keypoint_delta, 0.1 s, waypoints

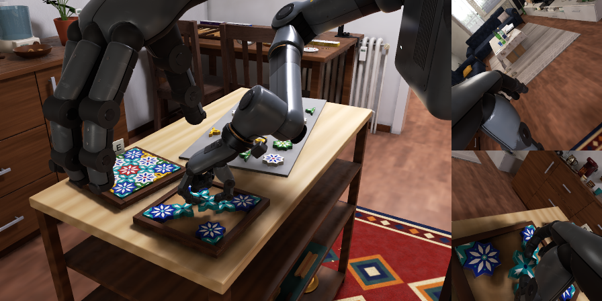R -44 458 709, 0 100 0, -100 0 5, 15, tips 17 24 108, 26 67 109, 6 45 63, -13 42 57. L -66 123 288, 0 100 -1, 63 0 77, 96, tips 17 13 122, 29 -106 123, 6 -107 125, -18 -107 121. Base. Camera 1285, -1 44 90, 100 1 0

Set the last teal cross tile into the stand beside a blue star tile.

R499507488483500500514500497t501506498i499492497m500500500r500498501 L500500501501499499501499500 B500500500
